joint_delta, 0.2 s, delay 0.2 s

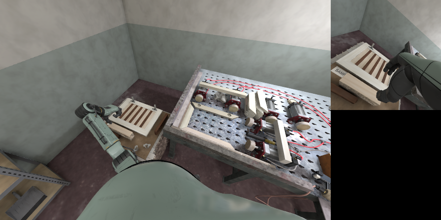R joints -31 33 87 -36 -103 58, 675 225 978, 0 0 -100, 76 -65 0, 65, tips 20 14 149, 31 98 150, 8 98 150, -13 48 80. Torso joints 679. Base. Head -15 50. Camera 105 -19 1655, 62 -17 -77, -26 -97 0

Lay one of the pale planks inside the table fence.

R503499503502501498499t500500500i500500500m500500500r500500499 B510500525
